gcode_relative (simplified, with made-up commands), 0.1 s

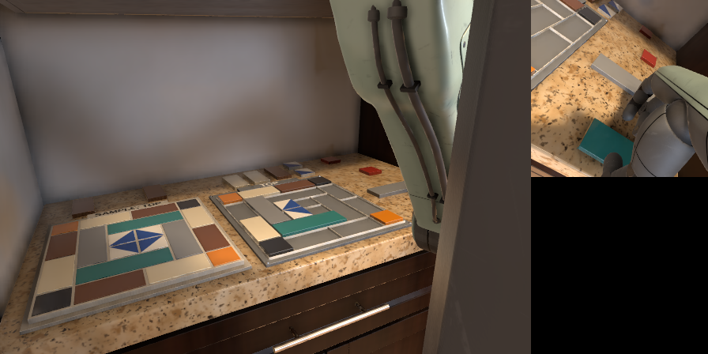R 389 -485 35, 0 5 -100, 100 1 0, 31, tips 21 21 131, 21 91 132, 8 52 90, -14 48 79. Base. Camera -129 171 341, 88 -36 -32, -39 -92 -3

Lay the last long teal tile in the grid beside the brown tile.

G91 G1 X-0.4 Y-10.3 Z-2.5 A-0.6 B0.0 C-0.1 S31.3
